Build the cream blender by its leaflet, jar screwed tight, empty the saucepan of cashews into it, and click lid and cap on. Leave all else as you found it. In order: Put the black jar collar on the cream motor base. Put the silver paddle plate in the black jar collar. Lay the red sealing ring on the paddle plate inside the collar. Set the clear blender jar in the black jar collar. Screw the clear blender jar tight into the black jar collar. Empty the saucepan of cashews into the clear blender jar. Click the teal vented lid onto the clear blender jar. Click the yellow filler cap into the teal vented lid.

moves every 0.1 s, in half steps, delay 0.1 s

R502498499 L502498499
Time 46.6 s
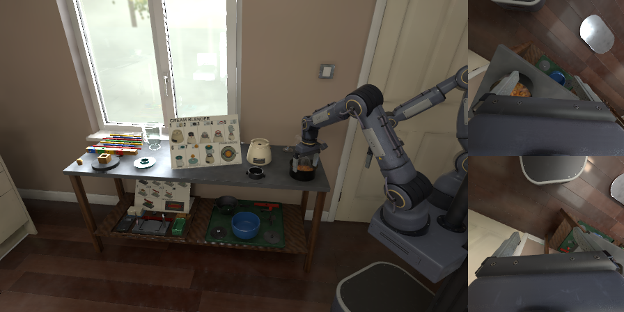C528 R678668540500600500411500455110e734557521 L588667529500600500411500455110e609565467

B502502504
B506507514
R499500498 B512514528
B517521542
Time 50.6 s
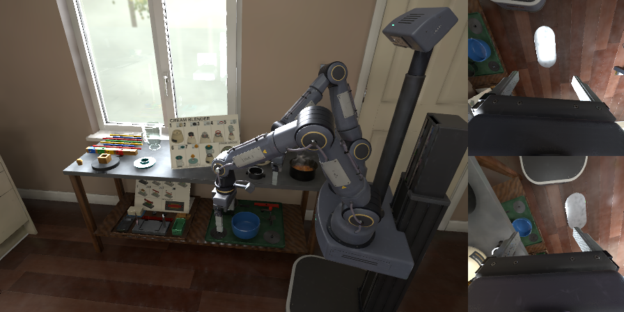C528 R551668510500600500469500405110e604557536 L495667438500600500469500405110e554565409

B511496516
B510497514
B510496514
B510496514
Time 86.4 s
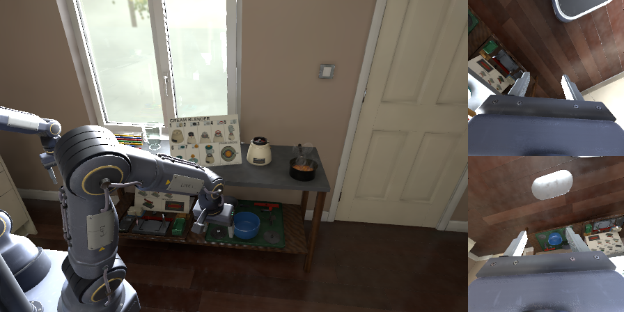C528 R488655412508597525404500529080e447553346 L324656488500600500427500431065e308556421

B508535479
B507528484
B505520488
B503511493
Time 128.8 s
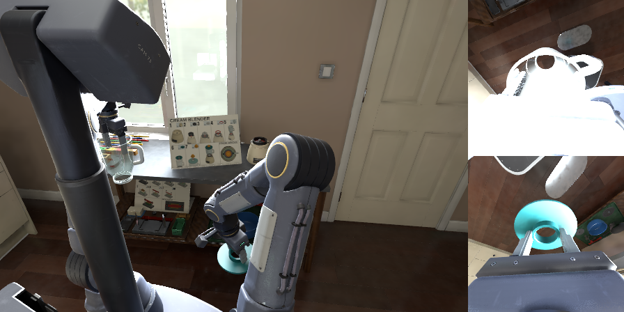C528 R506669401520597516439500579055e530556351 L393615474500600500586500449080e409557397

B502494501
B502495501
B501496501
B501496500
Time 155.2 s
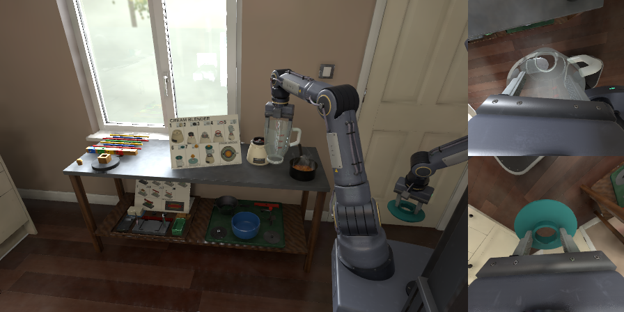C528 R671669458518597519428500569055e703556412 L548615512500600500593500463080e576557439

B504498501
B505498500
B505497500
B506497500
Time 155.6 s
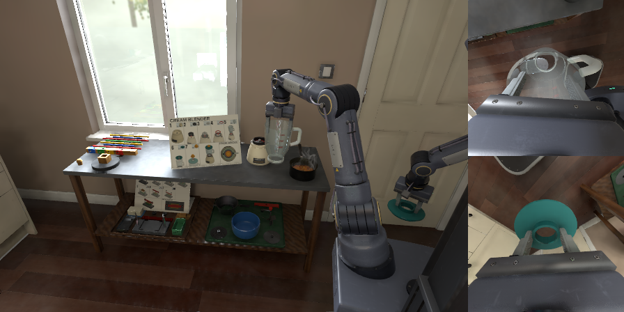C528 R672669460518597519427500569055e704556413 L549615514500600500593500463080e577557440

B507496501
B508496501
B509495501
B510495501
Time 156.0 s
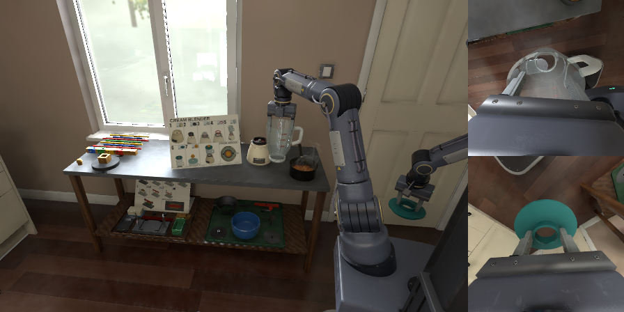C528 R675669462518597519427500569055e707556416 L552615516500600500593500463080e580557443

B510495501
B510495501
B510495501
B510495502
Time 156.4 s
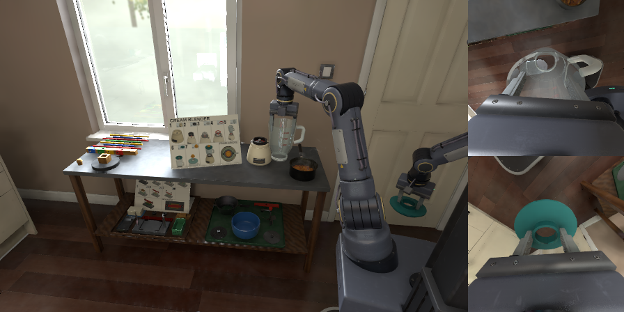C528 R677669465518597519427500568055e709556419 L554615519500600500593500463080e582557446

B509495501
B509495501
B509496501
B509496501
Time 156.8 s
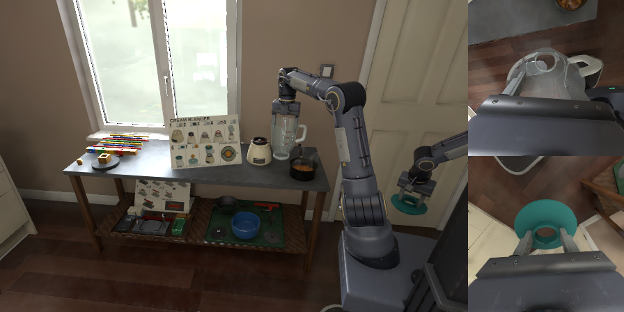C528 R680669469517597519427500568055e712556423 L557615522500600500593500464080e586557449

B508496501
B507496501
B506497501
B505498501
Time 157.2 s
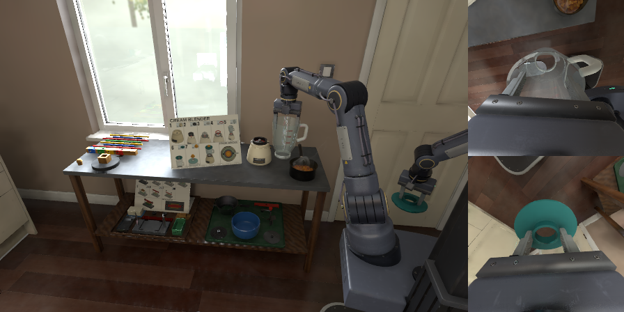C528 R682669471517597519427500568055e714556425 L559615524500600500593500464080e588557451

B504498500
B503498500
hold
hold
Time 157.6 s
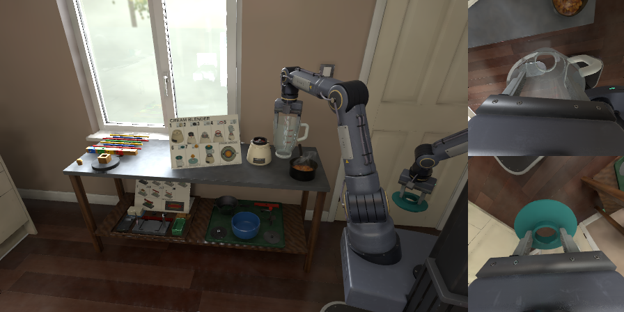C528 R683669473517597519427500568055e715556427 L560615525500600500593500464080e589557452

B501500500
B502499500
B503499501
B504498501
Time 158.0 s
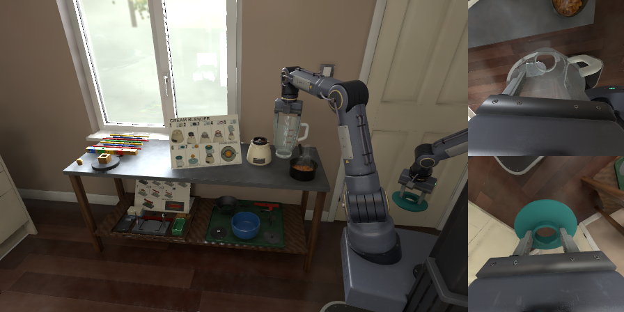C528 R683669473518597519427500568055e716556427 L560615526500600500593500464080e589557453

B505497501
B506497500
B507497500
B508496501
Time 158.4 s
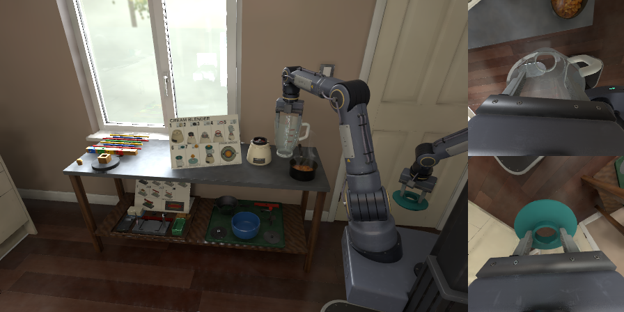C528 R685669475517597519426500568055e718556429 L562615528500600500593500464080e591557455

B509495501
B509495501
B509495501
B509495501
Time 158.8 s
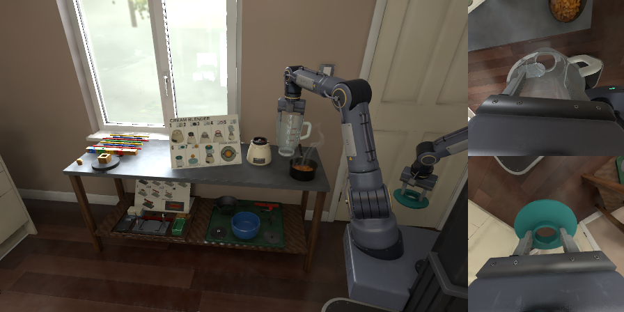C528 R688669478517597519426500568055e720556432 L564615530500600500594500465080e593557457

B510495501
B510495501
B510495502
B509496501
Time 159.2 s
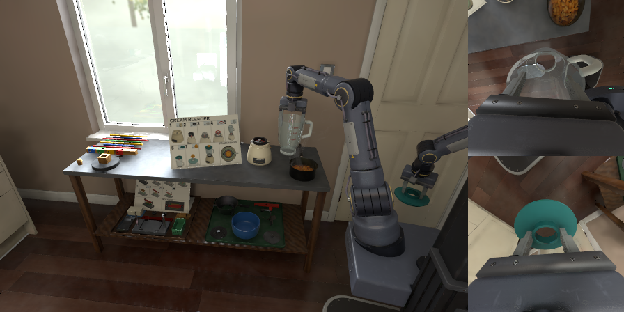C528 R690669482517597519426500567055e723556435 L566615533500600500594500465080e596557460

B509496501
B509496501
B508496501
B507496501
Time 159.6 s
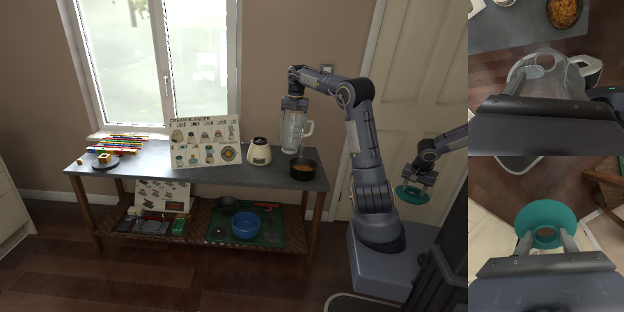C528 R693669485517597519426500567055e725556439 L568615536500600500594500465080e598557463

B506496501
B506497501
B505498500
hold
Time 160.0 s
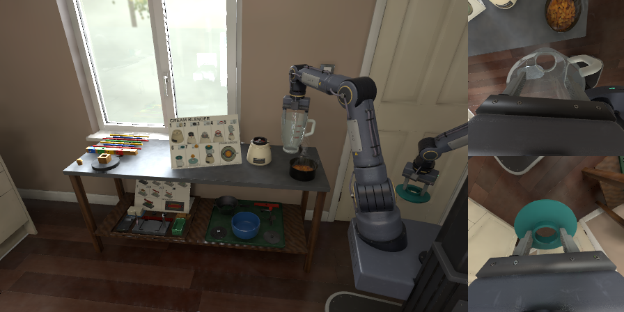C528 R695669487517597519426500567055e727556441 L570615538500600500594500465080e600557465

B502499500
hold
hold
B501499500
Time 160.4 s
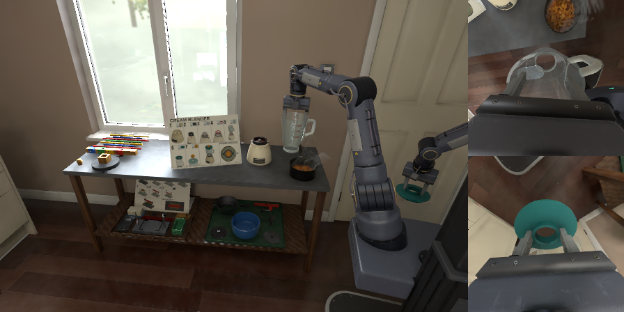C528 R695669488517597519426500567055e728556442 L571615538500600500594500465080e601557466

B503498501
B505497501
B507497501
B507497500
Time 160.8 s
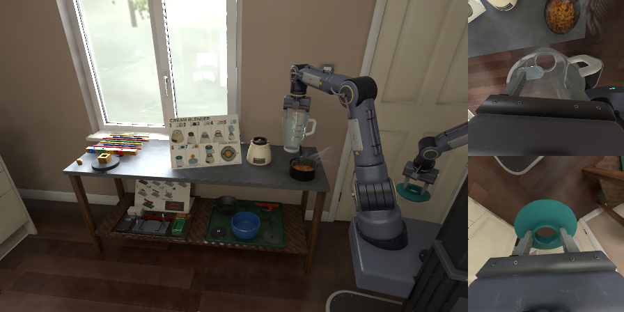C528 R696669489517597519425500567055e729556444 L572615540500600500594500466080e602557467

B508496501
B509495501
B509495501
B509495501
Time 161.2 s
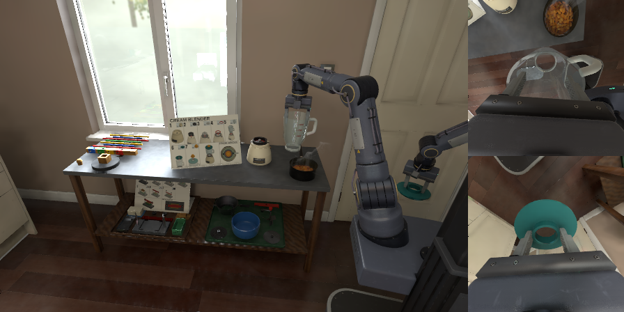C528 R698669492517597519425500567055e731556446 L574615542500600500594500466080e604557469

B510495501
B510495501
B509496501
B508496501
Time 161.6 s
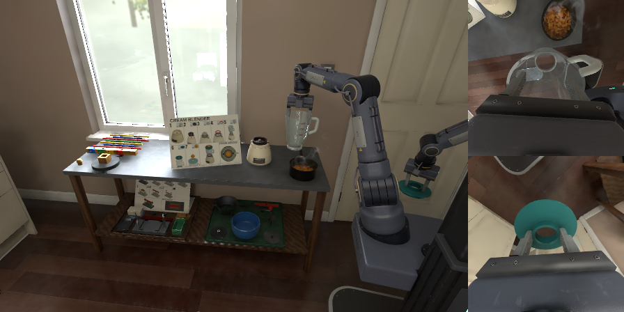C528 R701669496517597519425500566055e735556450 L577615546500600500594500466080e608557473

B508496501
B507497501
B505497501
B504498500
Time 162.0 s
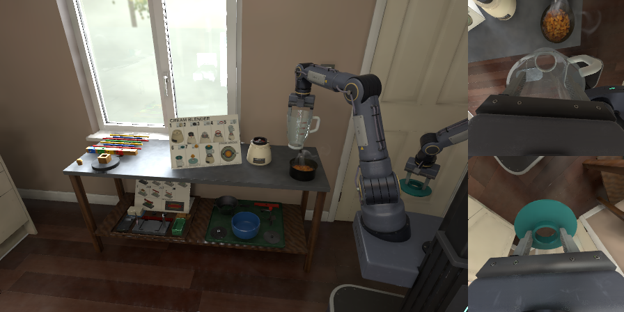C528 R703669498517597519425500566055e736556452 L578615548500600500594500466080e609557475

hold
hold
B501499501
B502499501
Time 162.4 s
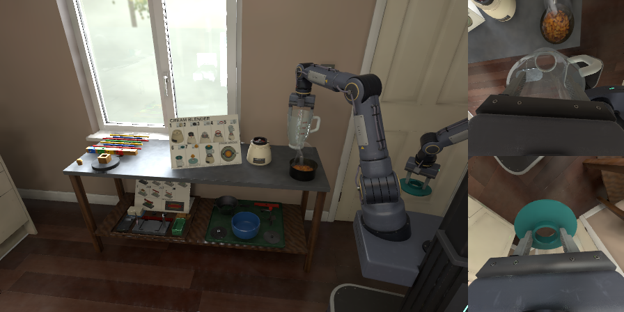C528 R703669498517597519425500566055e737556453 L579615548500600500594500466080e610557476

B504498501
B505498500
B506497500
B507496501
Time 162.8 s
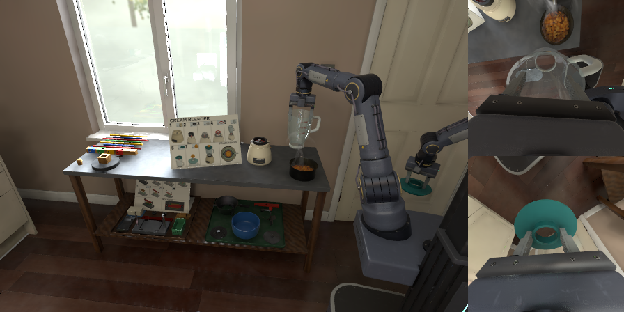C528 R705669500517597519425500566055e738556455 L580615549500600500594500467080e611557477

B508496501
B509495501
B509495501
B510495501
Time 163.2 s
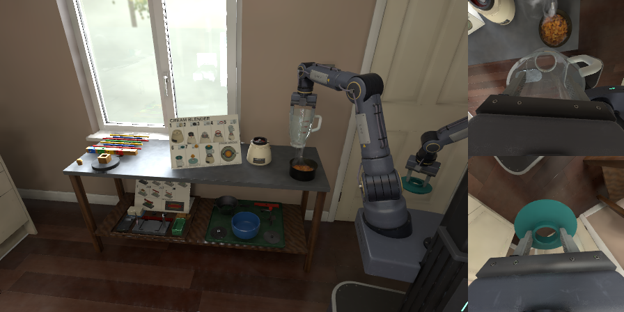C528 R707669503517597519425500566055e740556457 L582615552500600500594500467080e613557480

B510496501
B509495501
B509495501
B508496501
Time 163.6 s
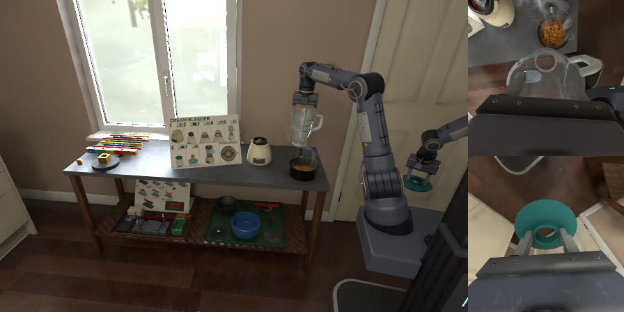C528 R709669506517597519424500566055e743556461 L584615555500600500594500467080e616557483

B507497501
B506497501
B506497501
hold
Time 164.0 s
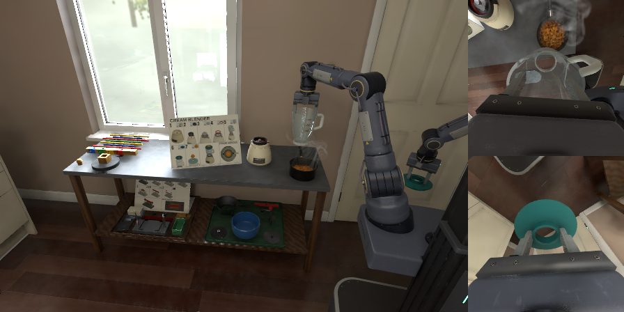C528 R711669509517597519424500565055e745556464 L586615557500600500595500467080e618557485

B502499500
hold
B502499500
B503499500
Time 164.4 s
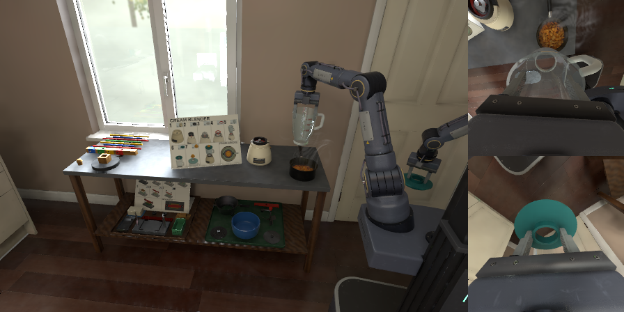C528 R712669509517597520424500565055e746556465 L587615558500600500595500467080e618557486

B504498501
B505497501
B507496501
B508496501
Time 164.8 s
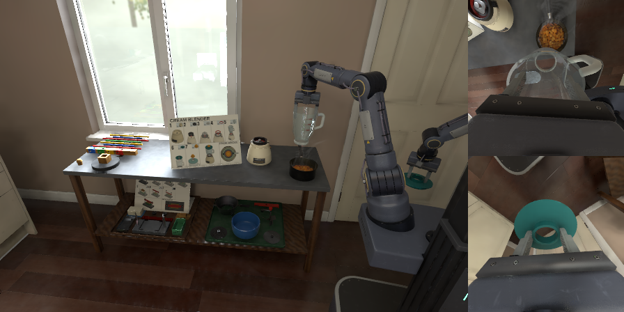C528 R713669511517597520424500565055e747556466 L588615559500600500595500468080e619557487

B508496501
B509495501
B510495501
B510495501
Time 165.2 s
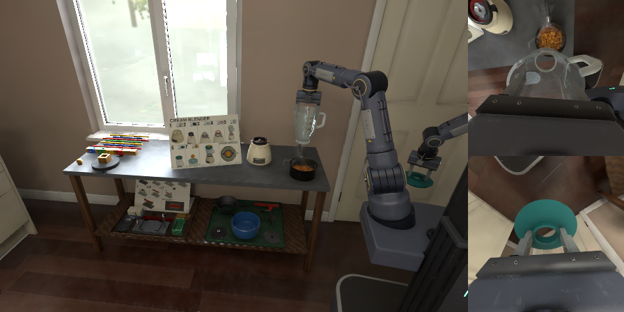C528 R716669514517597520424500565055e749556469 L590615562500600500595500468080e622557490

B509496501
B508496501
B507496501
B507496501
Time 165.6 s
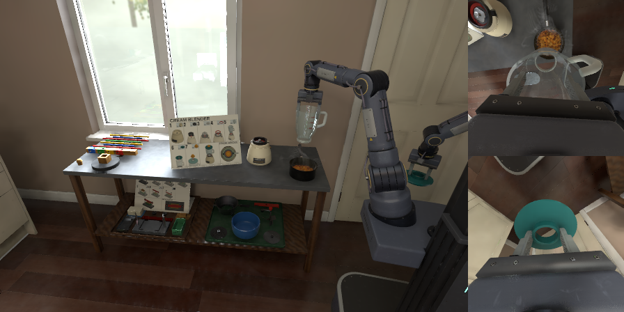C528 R718669518517597520424500565055e753556473 L592615565500600500595500468080e625557494

B506497500
hold
B502499500
hold
